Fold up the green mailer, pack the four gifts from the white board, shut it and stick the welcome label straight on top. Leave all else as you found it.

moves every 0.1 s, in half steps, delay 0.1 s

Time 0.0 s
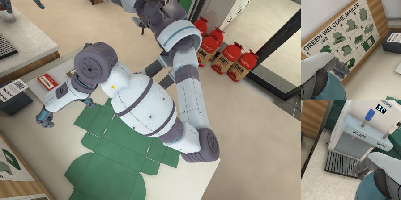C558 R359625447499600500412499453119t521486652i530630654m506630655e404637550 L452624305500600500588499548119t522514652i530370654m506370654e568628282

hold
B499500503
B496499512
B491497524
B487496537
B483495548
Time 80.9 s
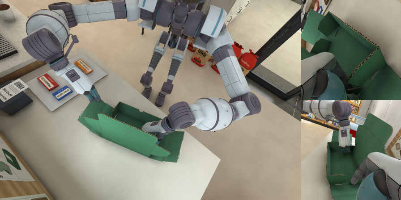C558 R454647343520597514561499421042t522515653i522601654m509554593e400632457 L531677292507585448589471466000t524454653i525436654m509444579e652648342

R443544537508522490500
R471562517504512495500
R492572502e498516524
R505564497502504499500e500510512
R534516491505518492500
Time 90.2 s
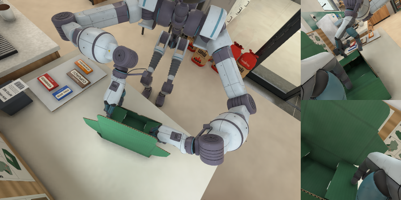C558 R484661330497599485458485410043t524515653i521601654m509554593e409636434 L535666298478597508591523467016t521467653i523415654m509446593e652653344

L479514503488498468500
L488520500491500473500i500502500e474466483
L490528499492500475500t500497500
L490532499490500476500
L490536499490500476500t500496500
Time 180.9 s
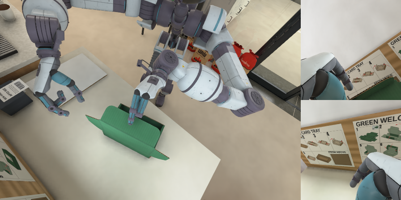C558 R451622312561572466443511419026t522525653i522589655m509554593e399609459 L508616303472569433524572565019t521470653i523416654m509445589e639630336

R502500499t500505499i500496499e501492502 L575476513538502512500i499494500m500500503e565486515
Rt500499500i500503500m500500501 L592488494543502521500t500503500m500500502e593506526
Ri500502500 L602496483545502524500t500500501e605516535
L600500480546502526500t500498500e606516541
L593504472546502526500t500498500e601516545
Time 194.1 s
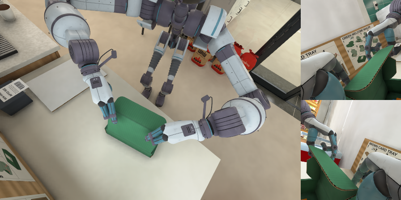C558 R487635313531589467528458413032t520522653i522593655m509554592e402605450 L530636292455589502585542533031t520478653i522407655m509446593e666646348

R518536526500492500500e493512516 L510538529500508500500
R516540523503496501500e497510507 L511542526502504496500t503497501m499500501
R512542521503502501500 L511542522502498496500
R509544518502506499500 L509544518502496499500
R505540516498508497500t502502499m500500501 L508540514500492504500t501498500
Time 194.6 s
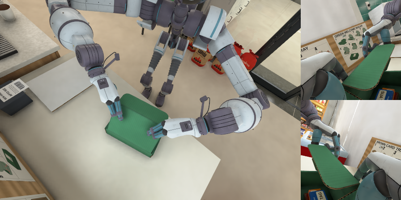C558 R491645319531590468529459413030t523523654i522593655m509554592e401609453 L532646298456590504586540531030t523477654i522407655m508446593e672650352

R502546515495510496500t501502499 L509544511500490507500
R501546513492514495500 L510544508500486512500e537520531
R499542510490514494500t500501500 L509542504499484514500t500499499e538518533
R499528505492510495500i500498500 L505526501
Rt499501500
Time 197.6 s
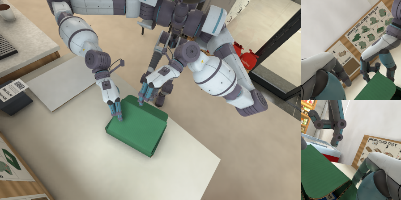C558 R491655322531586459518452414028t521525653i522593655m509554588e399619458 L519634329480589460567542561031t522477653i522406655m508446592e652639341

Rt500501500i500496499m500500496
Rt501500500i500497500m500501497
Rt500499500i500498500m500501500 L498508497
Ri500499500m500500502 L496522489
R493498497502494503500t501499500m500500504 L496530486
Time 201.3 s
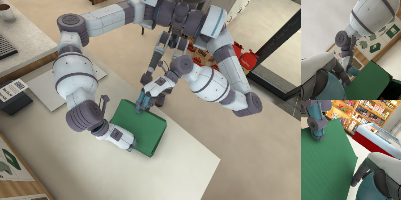C558 R499667292507600504589495454031t521523653i522594655m509554593e431617403 L517646322477586453566549557030t522478653i522408654m508446592e654648343

L484518470527500486500e473480486
R500500500 L488516477522500489500
L496522489510500497500t500498500i500500499m500500501
Ri500499500 L500528500497500502500t500497500
L504530507491500505500
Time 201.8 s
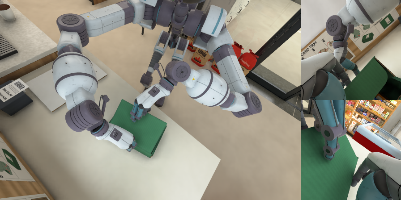C558 R499667292507600504589495454031t521523653i522594655m509554593e431617403 L514651318485594469569533565032t521479653i522407655m508446592e650646342

L505526509491500505500t500496500
L506522510493502504500
L506520510495500503500t500494499i501505500m500500499
L505514509t500493499i501507500m500500497
L500508504499500498500t500494499m500500496
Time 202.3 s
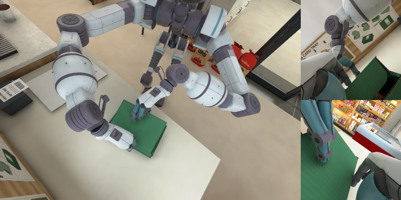C558 R499667292507600504589495454031t521523653i522593655m509554593e431617403 L515655320481591463568539562032t522478653i521404654m508446592e654651344

Li501509499m500500496
Lt499495499
Rt502500501 L500506500m500500498
L501510502
Rt502501500 L502514503502502499500
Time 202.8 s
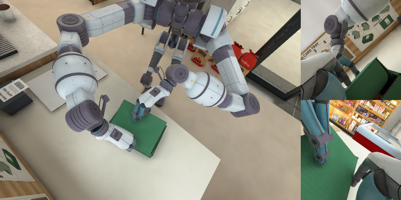C558 R499667292507600504589495454031t521523654i522593655m509554593e431617403 L515656320482591463568539562032t522478653i521406654m508446587e653651344

L505508504510502494500
L507498503521502488500
L504488502527502484500e483460482
L504488502530502484500
Rt499500500 L504496502537502480500
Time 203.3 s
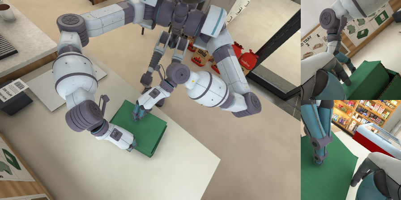C558 R499667292507600504589495454030t522524653i522593655m509554593e431617403 L517655322490597479571522567032t522477653i521405654m508446587e651645342

R499496498 L504506502544502476500i501508499
R494476494 L502512503541502478500t500494499
R486454492t500499500 L503518505530502484500t500494500i501507500m500500499
R474438499 L502518503519500489500t500495500m500500498
R463434513e488468514 L501516502514500492500t499505501i499496501m500500503
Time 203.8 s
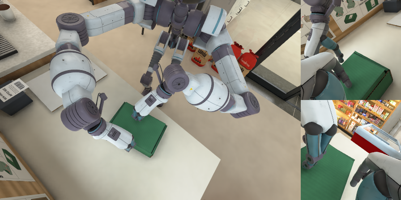C558 R496659291507600504589495454030t522523653i522593655m509554593e431614403 L518658324505599509573490568021t522470653i522412654m508446586e643642339

R447436529e474466530 L498512501509500495500i499493501
R444450536e466474541 L500510500i499492501
R467474522 L500508500t500503500i499494500m500500503
R491494505 Li499495500m500500503
hold
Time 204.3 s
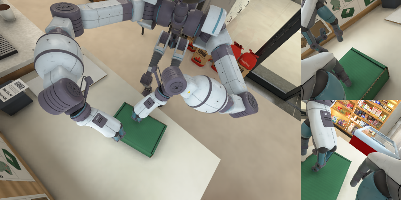C558 R486648297507600504589495454031t522523653i522593655m509554593e426609409 L518660325507599513573486567030t521477653i521407655m508446591e642643339

L501502497m500499502
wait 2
L500500500i500498500
hold
Li500499500
hold
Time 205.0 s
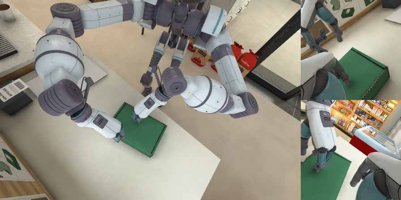C558 R487648297507600504589496454031t522523653i522593655m509554593e426609409 L518660324507599513573486567032t521477653i522405655m508445593e642643339

Li499500500
R484486512 Li500501500
R454462532 L498502501
R447456536499500498500 L498504501498500501500i500501500
R469476523 Li500501500
L500502500i500501500
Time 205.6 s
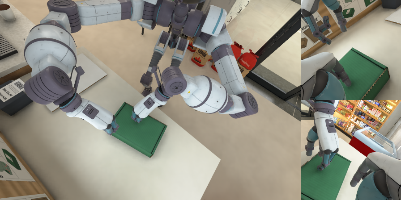C558 R478641303508600503589494454031t522523653i522593655m509554593e421608415 L518660325506599512573487567031t521477653i521406655m508445593e642643339

hold
Li500501500
L500502500i499501500
hold
R498500501
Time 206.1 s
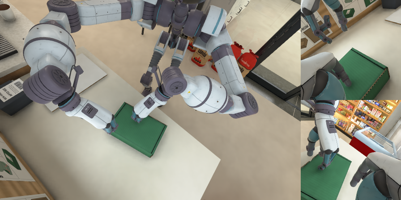C558 R479642303508600504589495454031t522523653i522593655m509554593e421608415 L518660325506599512573487567031t521477653i521407655m508445593e642643339

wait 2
Li500501500
hold
R495500503500502500500t500501500e494494510 L500498500t500499500i500502500
R466500525493516500500t500504500i500496500m500500499e461494556 L500480500t501495500i501505500
R434500549488532500500t500501500i500499500m499500500e431502604 L501462497500504500500t500492500i501508500
R412500564485542498500e423502629 L499456491499514503500t500489500i501510500
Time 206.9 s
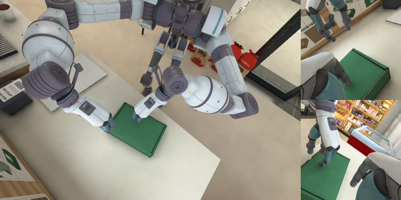C558 R472642307508600499583493444027t522525653i522591655m509554593e414607425 L519657324506599512574487567024t521473653i522411655m508445593e641641338

R412498567485542498500 L502464480499526503500t500497499i500504499
R417500564485542498500 L508476470499532503500t501487497i502514497m500500497
R419508563485542498500 L508492467499532503500t500501500i500501500m500501500
R417504559485542498500e462506628 L506492466499532505500t500500501i500500501m500500501e504502500
R416502562486542499500e471502622 L503490470499534505500t500501501i500498501e504506500
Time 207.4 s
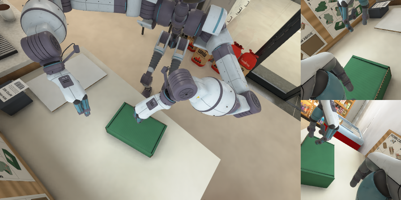C558 R449643322506598482555482419029t522524653i522592655m508554593e399609459 L520651317506599509589491545012t521465653i523420654m508446592e643640339

R417500564486542499500e479508617 L506490471499534505500t501485496i502514496m500500497
R419500563486540499500e484512614 L508490470498532504500t500499500i500500501m500500501
R418502561485540498500 L507492468498532504500t500494499i500504499m500500499
R419504560486542499500 L505492469498534504500t499507502i498492502m500500502
R418506561486542499500 L505492469499534503500
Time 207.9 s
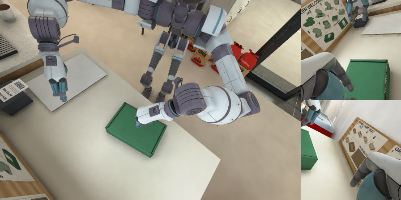C558 R427643338498595468521469407029t522524653i522592655m508554593e395613489 L521648309504600505599495515004t522459652i524424654m508446592e642641338

R419504560486542499500 L505490469499532503500i499495501
R419504560486542499500 L507490468498532504500
R419502560486542499500 L506492471498534504500
R419504560486542499500 L506492471498534504500
R419504560486542499500 L507492468498532504500
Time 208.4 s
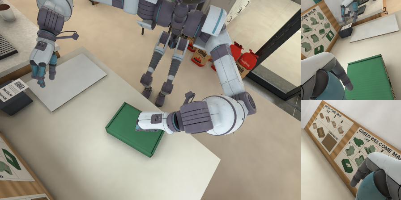C558 R405643353485590459485457411029t522524653i522592655m508554593e397618512 L523646301501600503599499485011t521464653i523420655m508446593e636640337

R419504560487542501500 L507490468499532503500
R418502558487542501500 L505492469499532503500e468482493
R420504557486542499500 L505490469498532504500
R425504554487540498500 L504492472497530502500
R453504535493526500500 L503496482498520501500
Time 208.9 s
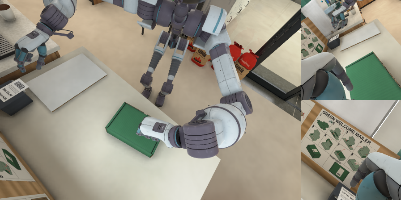C558 R383644369471584455454446429029t522524653i522592655m508554593e401620527 L524644293498600501590502457011t521464653i523420655m508446593e628637335

hold
R499502498
hold
hold
hold
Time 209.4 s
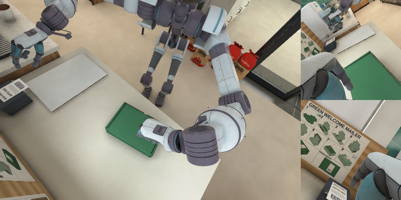C558 R381644370468584456451446432029t522524653i522592655m508554593e402620527 L524643292498600501589502454011t521464653i523420655m508446593e627636335

L500498500
R502502499
hold
L501500502
hold
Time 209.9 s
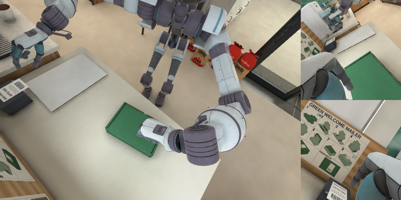C558 R381644370468584456451446432029t522524653i522592655m508554593e402620527 L524643292498600501589502454011t521464653i523420655m508446593e627636335

hold
R491538489491502508500t500503500i500496500
R482576478480500514500t500507500i501493500
R479592473477498516500t500510500i501490500
R479580473480498514500i500496500m501500500
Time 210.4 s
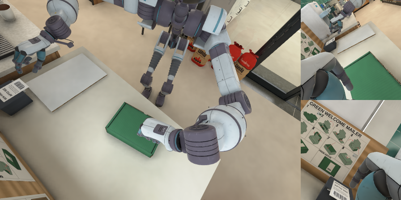C558 R378656366462576447455435438020t522530653i523585655m508554593e401621526 L524643292498600501589502454011t521464653i523420655m508446593e627636335

R480554470487498510500t500507498i501492498m501500499
R480530470494500506500t500499500i500499500m501500500
R479512468497500502500t499501500i500497500
R479506473498500501500t500501501i500499501
R487502482t500501500i500499500m499500500
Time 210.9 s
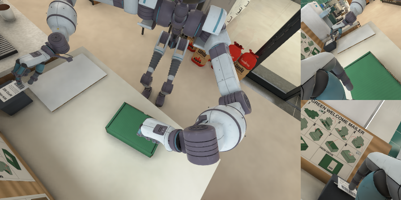C558 R373663358459571442459429442013t521534653i523581655m509554593e399622519 L524643292498600501589502454011t521464653i523420655m508446593e627636335

Rt501513497i502487497m499500498
Rt500501500i500499500m499500500
Rt500505499i500496499m500500499
Rt499495502i499506502m500500501
hold
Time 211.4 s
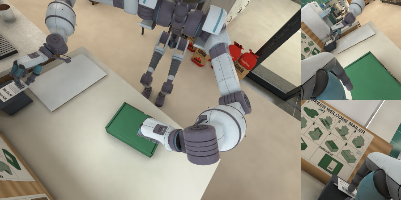C558 R372663357459571442459429442004t522540652i524575654m508554592e399622517 L524643292498600501589502454011t521464653i523420655m508446593e627636335

Rt500500501i500500501
Rt500505500i500495500
Rt500507500i500494500
Rt500506500i501494500
Rt500505500i500499500
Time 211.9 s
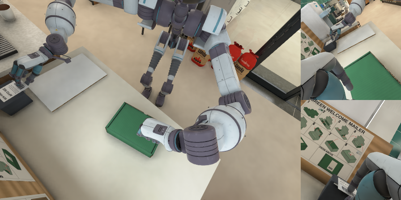C558 R372663357459571442459429442000t521544654i524574656m508554593e399622517 L524643292498600501589502454011t521464653i523420655m508446593e627636335

Rt500505500
Rt500504498i501493498
Rt501509497i502486496m500500497
Rt502514494i504480493m500499496
Rt502515495i504480493
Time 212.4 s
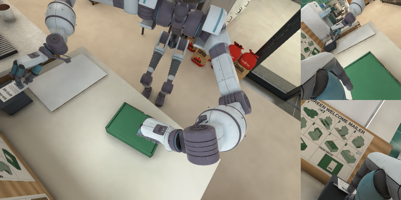C558 R372663357459570442459429443000t522548652i524572655m508554590e399622517 L524643292498600501589502454011t521464653i523420655m508446593e627636335

Rt501514495i503480493m500500496
Rt501511496m501500496
Ri502481493m501500496
Rm500500496
Rm500500496
